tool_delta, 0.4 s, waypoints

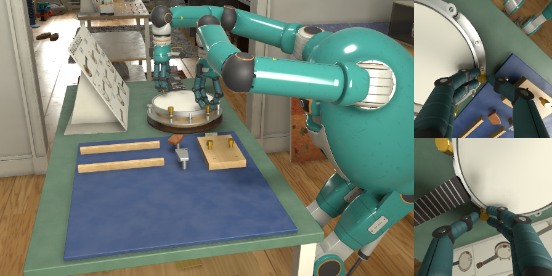R -149 480 1517, 0 100 0, -22 0 -98, 13, tips 0 -16 145, 12 14 146, -12 14 147. L 5 480 1338, 0 100 0, 70 0 -71, 13, tips 0 16 145, 12 -13 146, -12 -14 146. Base. Camera 568, 0 41 91, 100 0 0

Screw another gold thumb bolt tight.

R498501500499500410504t500499500i500503500m500503500 L502499500500500409501t500500500i500500500m500498500 B500500500
